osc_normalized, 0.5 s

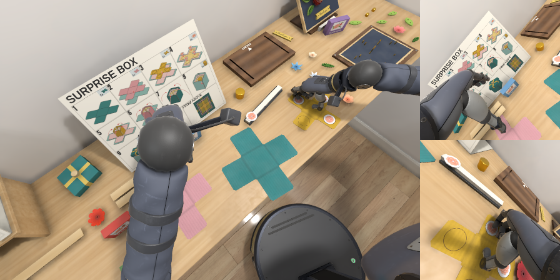R 555 -98 2, -7 -4 -100, 89 44 -8, 31, tips 16 15 107, 16 78 108, 6 44 74, -10 40 66, -21 39 59. L 492 362 216, 0 0 -100, -100 0 0, 96, tips 15 12 123, 21 -106 124, 4 -106 125, -13 -107 122, -28 -104 102. Base. Camera 263 346 653, 40 -9 -91, -36 -93 -6

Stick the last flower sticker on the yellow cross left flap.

[0.041, 0.332, 0.273, 0.024, -0.043, -0.001, 0.34, 0.000, 0.000, 0.000, 0.000, 0.000, 0.000, 0.000, 0.000, 0.000, 0.000, 0.000, 0.000, 0.000, 0.000, 0.000, 0.000, 0.000, 0.000, 0.000, 0.000, 0.000, -1.00, 0.000, 0.000, 0.000, 0.000, 0.000, 0.000, 0.000, 0.000, 0.000, 0.000, 0.000, 0.000, 0.000, 0.000, 0.000, 0.000, 0.000, 0.000]
